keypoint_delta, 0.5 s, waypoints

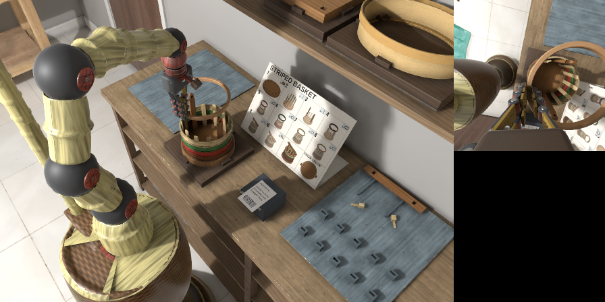R -176 934 956, 0 100 2, 58 -1 81, 11. Base. Camera 1223, -2 77 64, 100 3 0

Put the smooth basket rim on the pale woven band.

R505500490508500505496500487 B501500500
